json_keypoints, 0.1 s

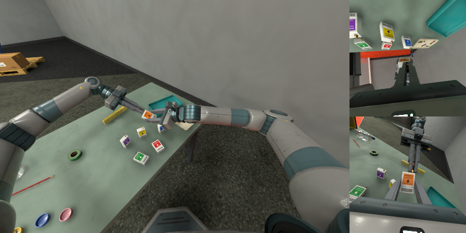R 595 99 157, 44 78 -44, 90 -37 23, 44. L 621 141 179, -22 -84 -49, 94 -32 12, 8. Camera 137 -5 612, 70 -5 -71, -7 -100 0
{"right": {"points": [542.6, 4.8, 210.1, 566.2, 110.7, 149.6, 623.8, 86.8, 164.1]}, "left": {"points": [647.7, 241.7, 238.2, 634.3, 136.4, 180.4, 607.7, 145.4, 177.2]}}

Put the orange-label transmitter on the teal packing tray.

{"right": {"points": [543.0, 4.1, 210.0, 570.5, 108.2, 150.6, 619.1, 88.3, 162.7]}, "left": {"points": [648.7, 241.9, 238.3, 626.7, 135.5, 186.2, 615.8, 146.1, 173.1]}}
